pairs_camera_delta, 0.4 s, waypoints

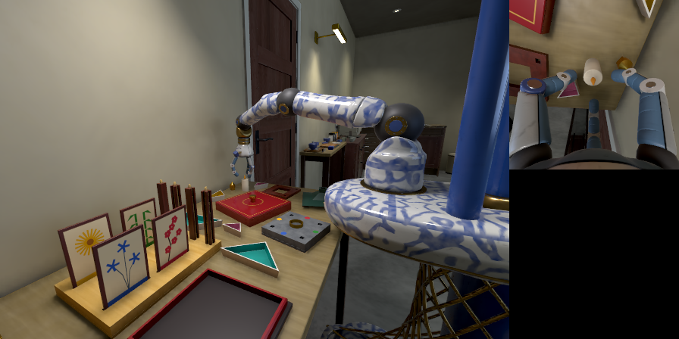R -50 20 1129, 0 97 26, -62 -20 76, 59, tips 0 -37 147, 32 19 146, -32 18 147. Base. Camera 364, -3 -97 -23

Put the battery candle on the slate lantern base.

position x=+1 y=+41 z=+8 rotation rx=-0.3 ry=+0.1 rz=-0.4 grip=-1 thumb thumb_x=+0 thumb_y=+0 thumb_z=+0 index index_x=+0 index_y=+0 index_z=+0 middle middle_x=+0 middle_y=+0 middle_z=+0
